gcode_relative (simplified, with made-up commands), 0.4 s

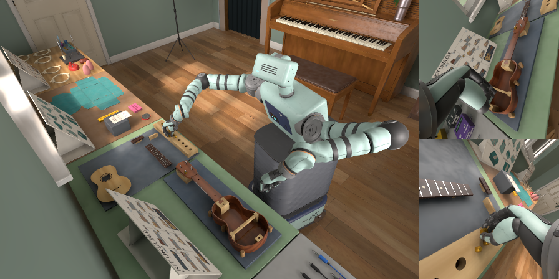R 637 -316 48, 0 0 -100, 62 -78 0, 7, tips 13 30 104, 20 50 105, 5 49 104. L 472 355 202, 0 0 -100, -94 35 0, 0, tips 18 -37 68, 15 -41 105, 5 -37 62. Base. Camera 885 831 1003, -29 -69 -66, -90 44 -7

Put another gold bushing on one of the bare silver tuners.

T1 G91 G1 X0.5 Y2.1 Z8.5 A0.0 B0.0 C0.5 S0.0
T1 M100 (middle) 0.0 -0.9 -0.1
